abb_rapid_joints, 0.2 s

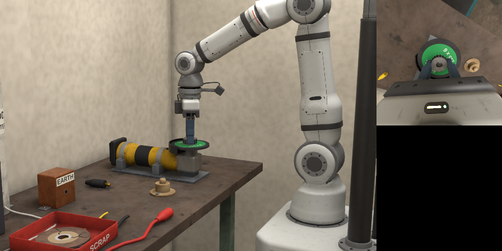R joints -1 1 120 0 59 150, 442 8 960, 0 0 -100, -52 85 0, 38. Torso joints 374. Camera -270 1374 1313, 46 -87 -20, -89 -47 0
MoveAbsJ [-1.2,1.2,120.1,0.0,58.7,149.9], vmax, fine, tool0;
g_MoveTo 38.3;
Set_torso [373.7];

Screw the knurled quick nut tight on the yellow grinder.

g_MoveTo 53.6;
